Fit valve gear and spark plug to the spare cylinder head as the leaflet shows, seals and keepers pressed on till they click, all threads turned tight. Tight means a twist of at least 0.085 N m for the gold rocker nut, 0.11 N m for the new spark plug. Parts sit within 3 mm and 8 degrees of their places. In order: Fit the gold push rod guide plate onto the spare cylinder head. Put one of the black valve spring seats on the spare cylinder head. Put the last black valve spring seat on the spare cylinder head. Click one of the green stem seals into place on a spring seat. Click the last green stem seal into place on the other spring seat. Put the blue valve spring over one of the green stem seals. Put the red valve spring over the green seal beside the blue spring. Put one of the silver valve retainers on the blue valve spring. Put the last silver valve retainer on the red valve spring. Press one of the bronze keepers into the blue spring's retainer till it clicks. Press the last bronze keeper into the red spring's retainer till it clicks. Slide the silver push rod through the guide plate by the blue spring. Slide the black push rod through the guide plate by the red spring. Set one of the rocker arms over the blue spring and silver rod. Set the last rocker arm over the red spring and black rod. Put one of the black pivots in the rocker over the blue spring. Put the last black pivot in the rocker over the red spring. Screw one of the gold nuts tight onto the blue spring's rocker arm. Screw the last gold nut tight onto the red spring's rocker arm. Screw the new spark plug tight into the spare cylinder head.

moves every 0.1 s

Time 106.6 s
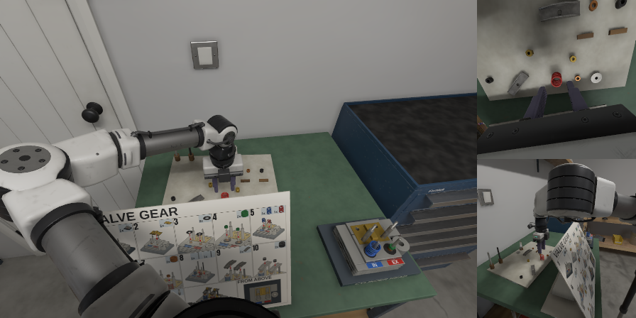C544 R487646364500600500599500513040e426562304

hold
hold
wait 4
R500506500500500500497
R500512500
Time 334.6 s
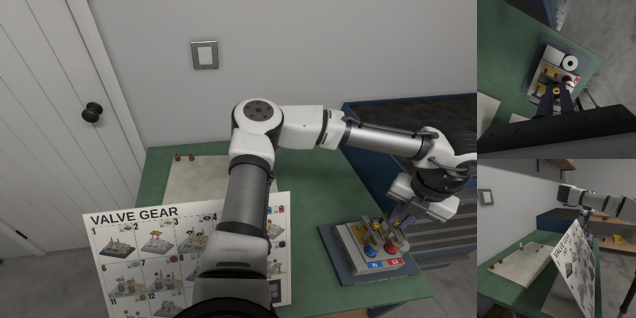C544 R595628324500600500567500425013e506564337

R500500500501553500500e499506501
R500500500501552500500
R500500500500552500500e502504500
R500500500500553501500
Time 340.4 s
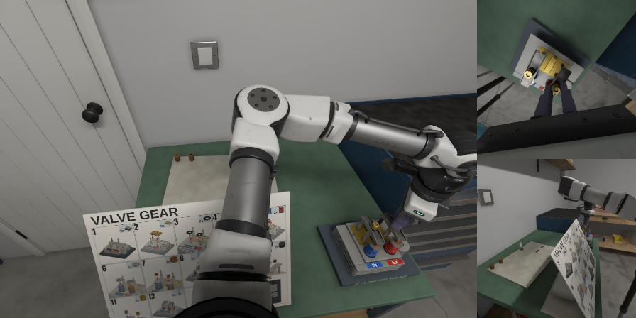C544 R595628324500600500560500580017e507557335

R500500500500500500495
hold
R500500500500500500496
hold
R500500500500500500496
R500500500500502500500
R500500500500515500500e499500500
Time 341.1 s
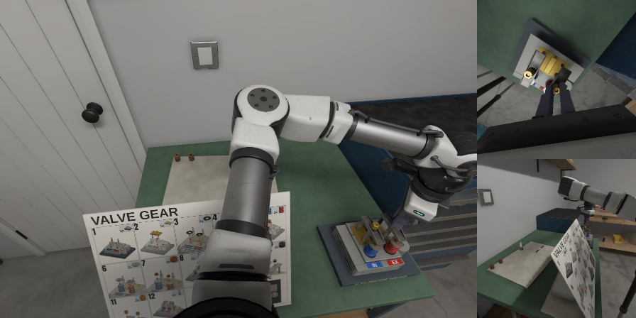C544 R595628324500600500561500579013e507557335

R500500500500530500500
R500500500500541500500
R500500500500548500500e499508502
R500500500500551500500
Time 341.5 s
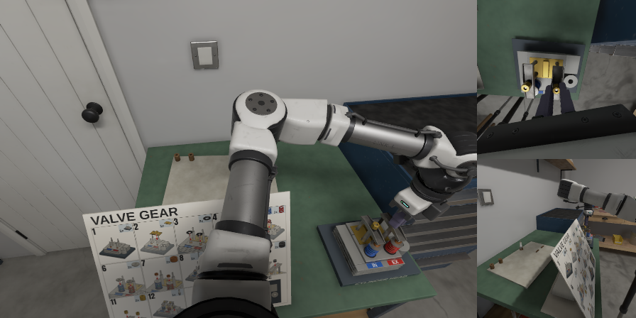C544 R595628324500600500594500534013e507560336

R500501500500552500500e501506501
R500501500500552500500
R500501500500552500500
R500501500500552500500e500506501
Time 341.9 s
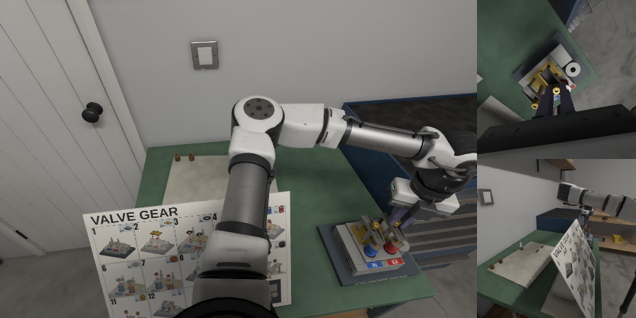C544 R595628324500600500591500458013e506564337

R500501500501552500500
R500501500501552501500
R500501500500551501500e500506501
R500501500500551501500
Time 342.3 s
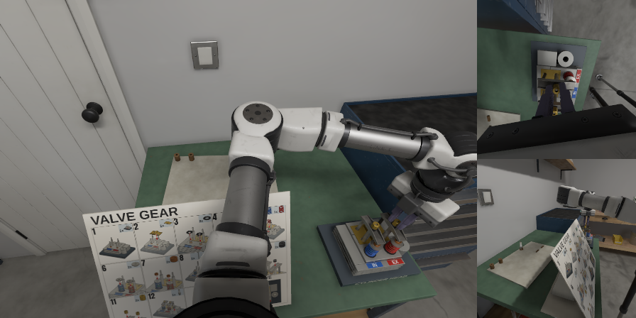C544 R596628324500600500536500407013e507566337

R500501500500552500500e499506501
R500501500500552500500
R500501500500552500500e501503500
R500501500500552500500
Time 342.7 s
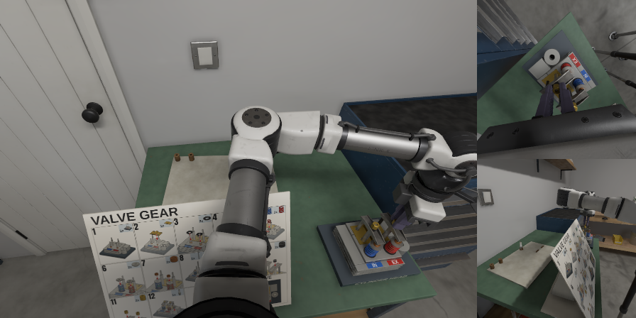C544 R596628324500600500460500408013e507568337

R500501500501552500500
R500501500501552500500e499505501
R500501500500552501500
R500501500500551501500e501502500
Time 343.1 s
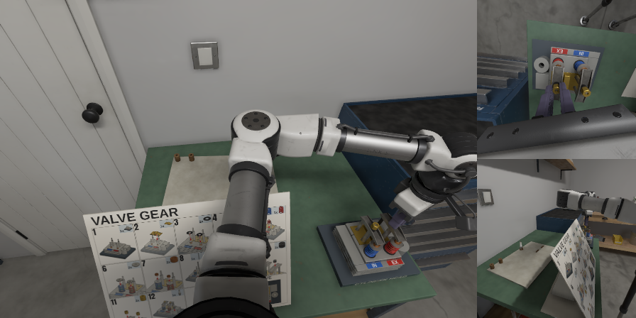C544 R596629324500600500411500454013e507571338

R500501500500551500500
R500501500500552500500e500502500
R500501500500551500500
R500501500500544500500
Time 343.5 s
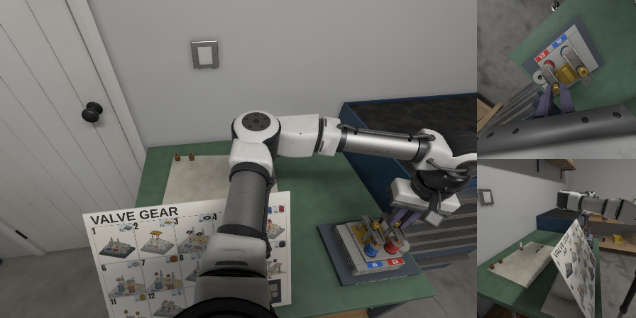C544 R596628324500600500407500537014e507572338

R500501500500534500500
R500501500500519500500e500499500
R500501500500507500500
hold
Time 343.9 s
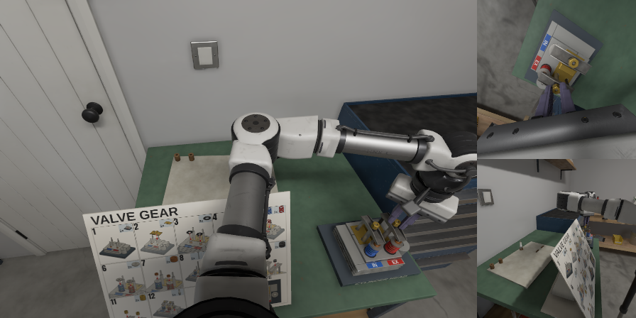C544 R596628324500600500423500564015e507572338

hold
R500500500500500500510
R500500500500500500507
hold
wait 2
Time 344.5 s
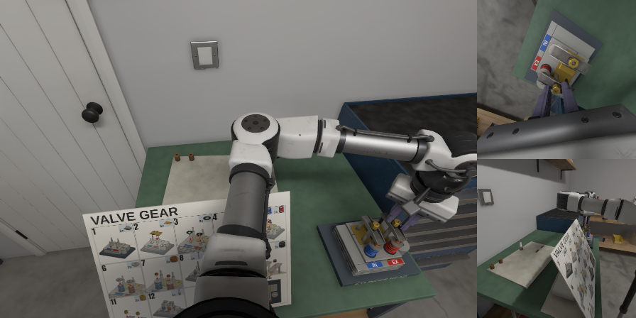C544 R596628324500600500424500565022e507572338

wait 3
R500499500
R500492500
R498484502500499500505
R489482510500493500500
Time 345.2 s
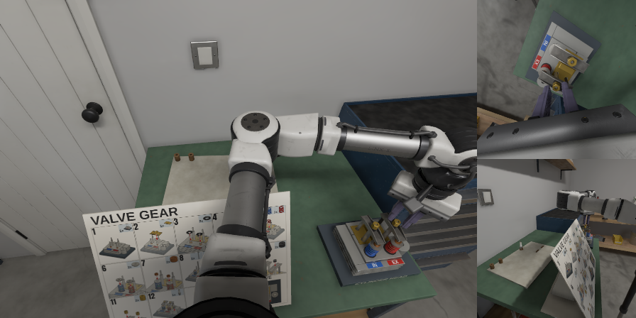C544 R595625324500600500423500564022e506571338

R478486520500487500500
R468495529500481500500e467495501
R463504534500477500500e461498500
R461508536500476500500
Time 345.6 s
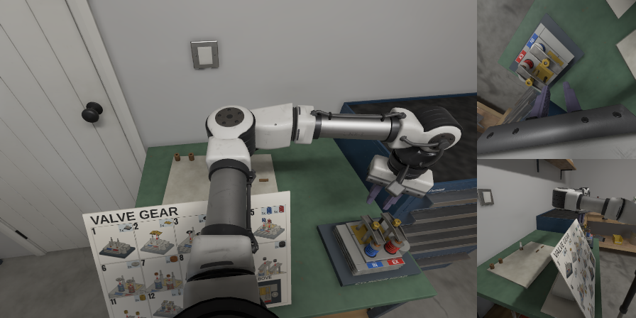C544 R583622335500600500409500542027e493569338

R461509536500476500500
R461509535500476500500
R461509535500477500500e466502494
R461509536500477500500e471502494
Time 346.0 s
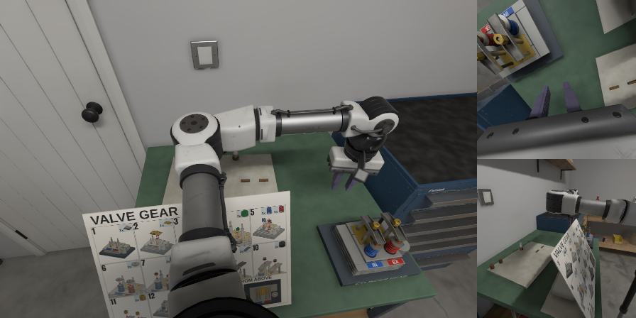C544 R566626351501600500400501507027e477571336

R462508536500476501500e472501493
R462508535500476501500
R461509536500476500500
R461509536500476500500
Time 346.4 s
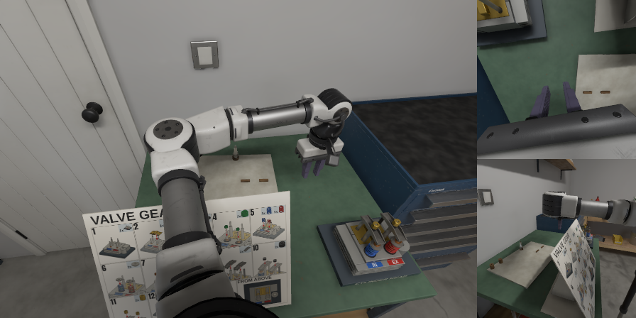C544 R549630367500600500404500471027e466573333

R461508535500476500500e481504493
R461508535501477500500e483501493
R461508535501477500500e486501494
R462508536500476500500e491503496
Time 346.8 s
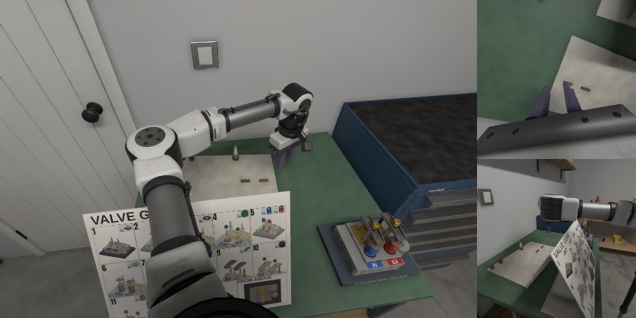C544 R533633382500600500420500439027e458575331

R462508536500476500500
R461509535500476501500
R461509535501476501500
R461509535501477500500e500503500
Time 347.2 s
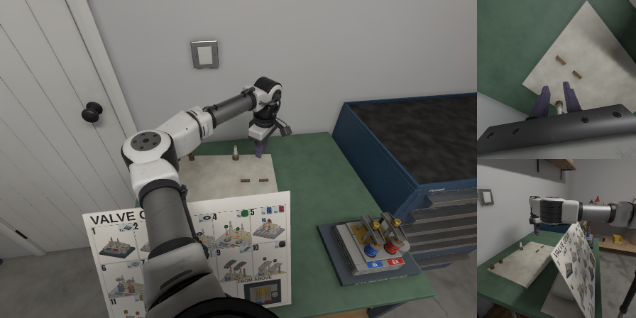C544 R516637398500600500448500415027e457577330

R462508535501477500500e504501502
R464507534500477500500
R468507530500480500500
R477505522501486500500
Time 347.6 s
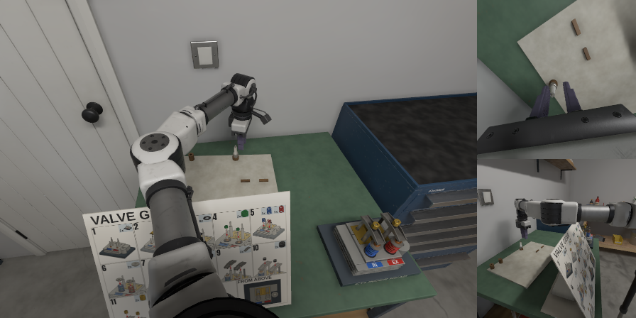C544 R500640412501600499478499402027e460579332

R486503514501491501500
R493501507501495501500
R497501504
R498500502500499500500
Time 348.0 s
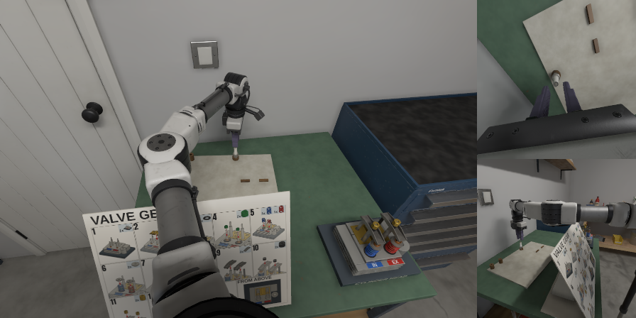C544 R496641416500600500487500401027e462580332

hold
hold
hold
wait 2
Re499490499
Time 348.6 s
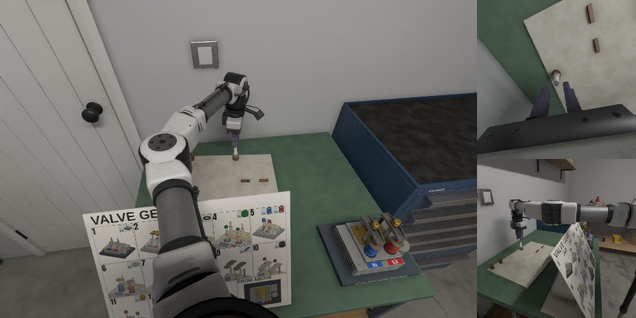C544 R496641416500600500488500401027e463580333

R501500500e501483499
Re503477500
Re503481500
Re503487500
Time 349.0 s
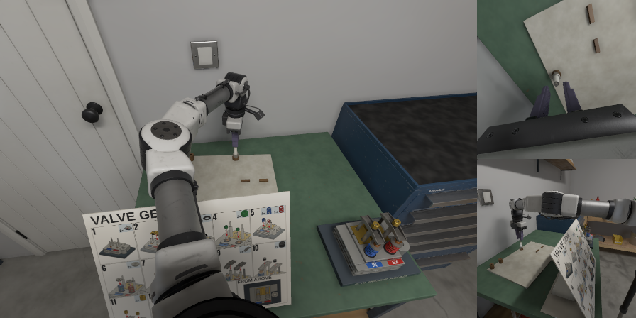C544 R496642416500600500488500401027e464573333

hold
hold
hold
hold
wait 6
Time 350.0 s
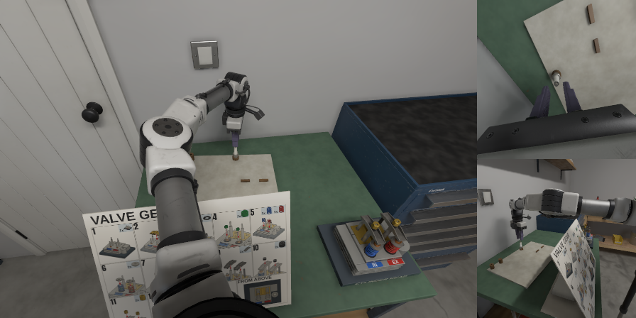C544 R496641416500600500488500401027e464571333

R499506500501500500494
R499513500
R499519500
R500520500
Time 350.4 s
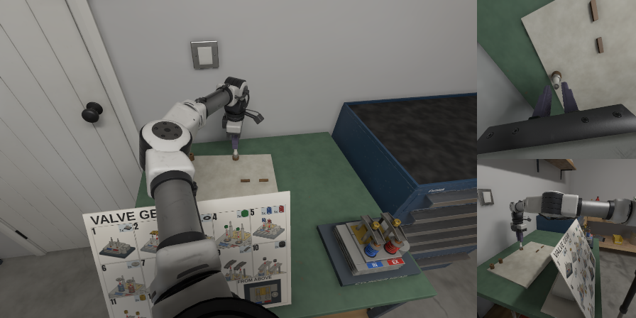C544 R496646416500600500488500401021e464574333

R500518500
R500514500
R500508500
hold
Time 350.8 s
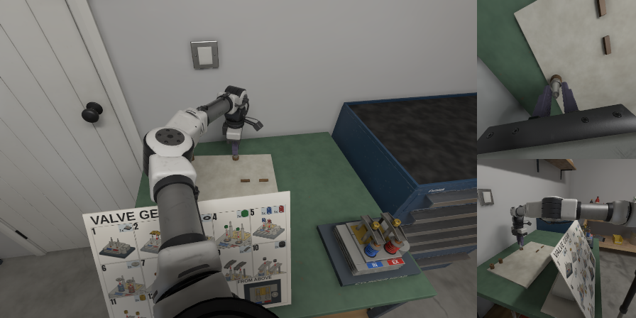C544 R496652416500600500488500401021e464577333

R500500500
R500500500500500500479
hold
hold
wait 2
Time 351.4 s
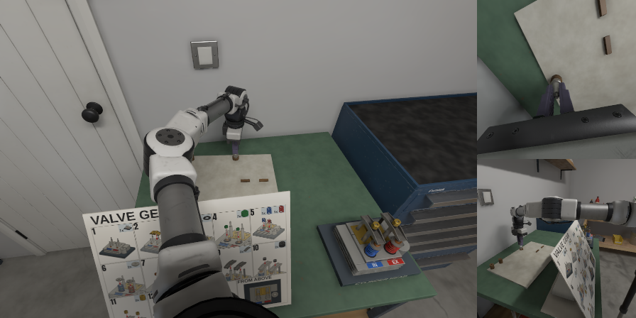C544 R496652416500600500488500401011e464577333

hold
hold
hold
R500491500
R501480499e499487500
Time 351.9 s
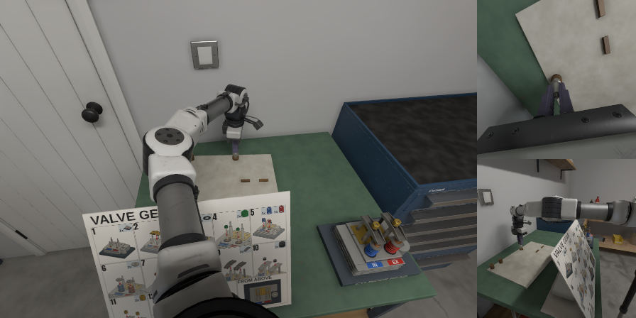C544 R496650416500600500488500401011e464577333

R503468497500498500500e497480498
R508463493499495500500e498476497
R521469483499486500500
R534481472500478500500
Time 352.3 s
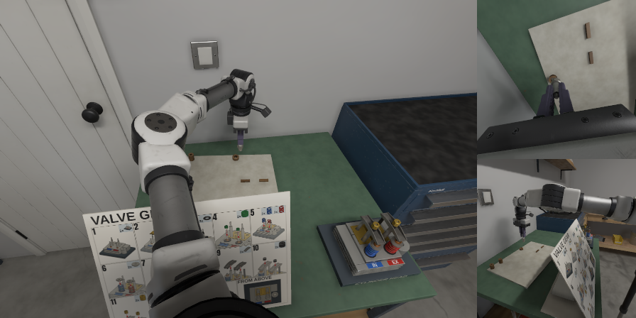C544 R502637411500600500503500400011e462567332

R539487467500474500500
R540488466500473499500e497480495
R540488466500472499500e501479496
R540488465499473499500e504481497
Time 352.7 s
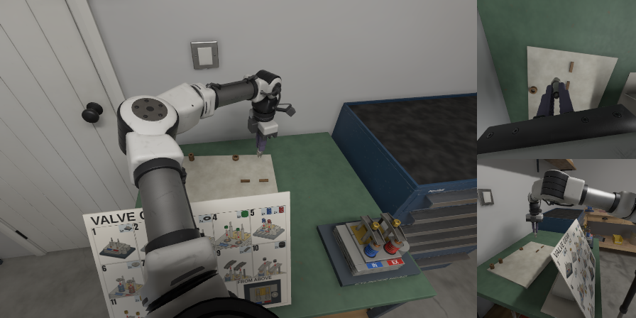C544 R519632396500600501542501409011e460559329

R540488466499473499500e508482498
R540488466500473499500e511481499
R540488466500473500500e510490501
R541487466499473500500e511496503
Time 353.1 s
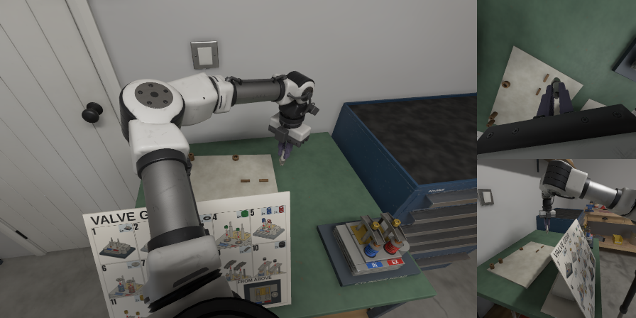C544 R537626381500600501574501433011e464552329

R540488466499473499500e512501505
R540488466500473499500e514501505
R540488466500473499500e518497505
R540488466499473500500e520500506
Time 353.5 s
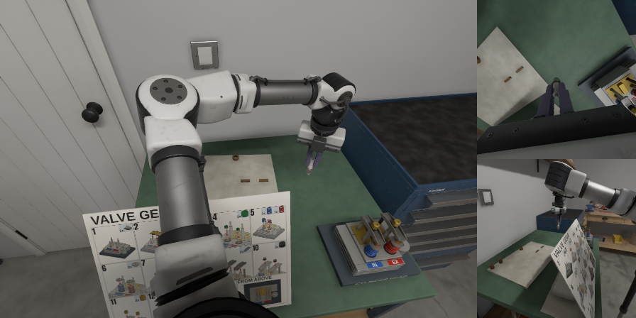C544 R554621366500600500595500468011e470551330

R539488466499472500500e523499506
R540488466500472499500e525500506
R540487466500473499500e527501506
R540488466500473500500
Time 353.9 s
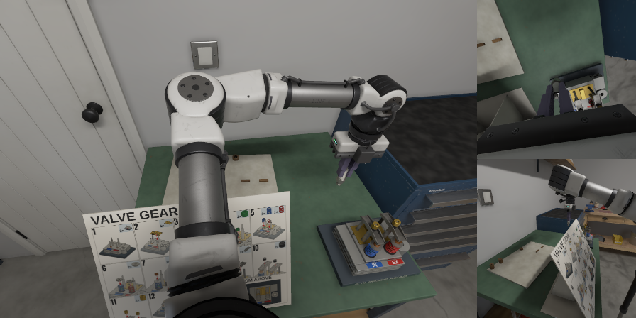C544 R571615351500600500600500508011e481551333

R540488466500473500500e532499504
R540488466500473499500e533501503
R539488466499473499500e535497500
R539488466499473500500e537499499
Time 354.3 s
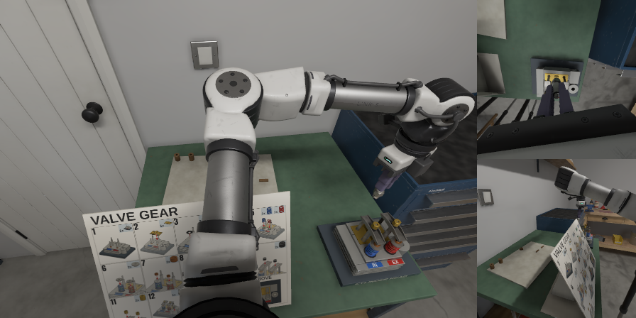C544 R588610336500600500588500547011e496549334

R540487466500473500500e539503499
R539490467500473499500
R536502470500475499500
R530517474500479500500
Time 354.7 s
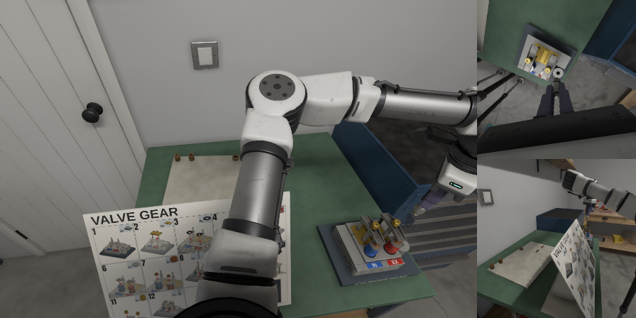C544 R604609323500600500564500577011e513550332

R519534485500487500500
R507547495e508517503
R500550500
R499545500
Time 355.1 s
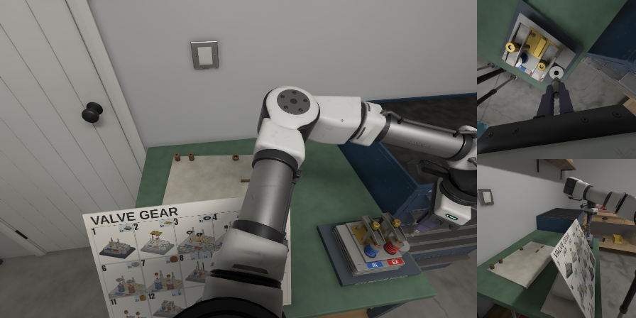C544 R607628320500600500558500581011e519557333

R500533500e502510502
R500521500e502502500
R500510500e500501500
R500505500e500501500
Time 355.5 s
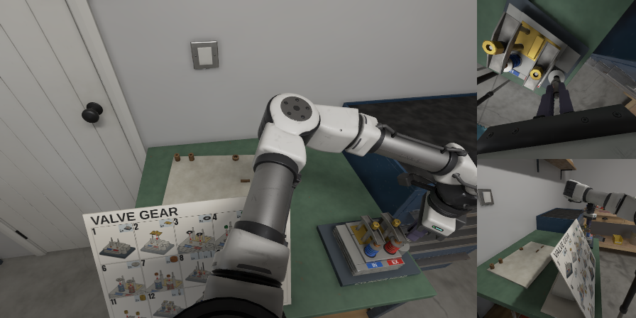C544 R607637320500600500558500581011e520560333

hold
hold
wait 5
R500503500
R500506500
